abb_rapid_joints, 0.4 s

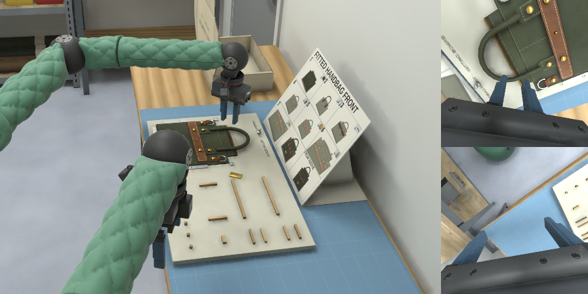R joints 109 23 -85 106 -69 97 -95, 638 75 247, 0 0 -100, 0 100 0, 110. L joints 120 86 -114 88 92 -96 73, 642 807 73, 0 -1 -100, -95 31 0, 29. Torso joints 487. Base. Camera 865 -775 1101, -13 80 -58, 98 18 4
T_ROB_R: MoveAbsJ [109.4,23.1,-84.8,106.2,-69.5,96.8,-94.8], vmax, fine, tool0;
T_ROB_R: g_MoveTo 110.0;
T_ROB_L: MoveAbsJ [120.4,86.4,-114.2,88.4,91.7,-95.9,73.4], vmax, fine, tool0;
T_ROB_L: g_MoveTo 28.5;
Set_torso [487.2];
Set_base [0.0,0.0,0.0];

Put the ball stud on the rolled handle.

T_ROB_R: MoveAbsJ [109.4,23.1,-84.8,106.2,-69.4,96.8,-94.8], vmax, fine, tool0;
T_ROB_L: MoveAbsJ [120.5,78.5,-119.5,78.3,95.6,-91.3,100.7], vmax, fine, tool0;
Set_torso [486.2];
